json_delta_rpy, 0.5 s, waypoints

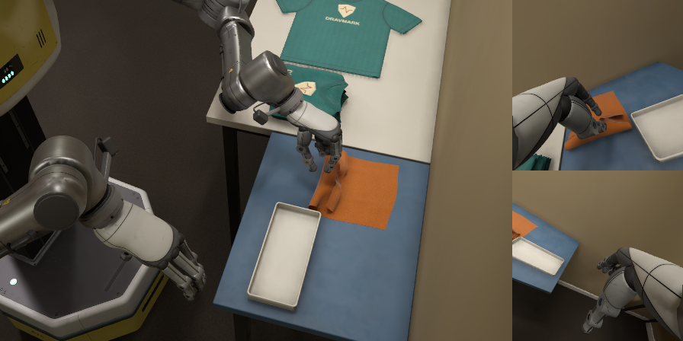R 610 -286 1067, 0 0 -100, 100 0 0, 104, tips 9 -10 133, 25 112 135, 7 113 135, -11 113 131. L 734 123 890, 18 -21 -96, -97 -22 -13, 5, tips 16 -35 134, 17 -66 135, 6 -47 80, -11 -44 71. Camera 914 -611 1876, -24 54 -80, 91 41 0

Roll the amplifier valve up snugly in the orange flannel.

{"right": {"position": {"x": 0.6, "y": 0.0, "z": -0.3}, "rotation": {"roll": -0.1, "pitch": -0.1, "yaw": 0.0}}, "left": {"position": {"x": -61.0, "y": -40.1, "z": -14.0}, "rotation": {"roll": -14.1, "pitch": -8.3, "yaw": 6.1}, "thumb": {"thumb_x": -0.2, "thumb_y": -0.2, "thumb_z": 0.4}, "index": {"index_x": -0.8, "index_y": -0.5, "index_z": 0.3}, "middle": {"middle_x": -0.1, "middle_y": 0.1, "middle_z": 0.0}, "ring": {"ring_x": 0.2, "ring_y": 0.2, "ring_z": -0.1}}}
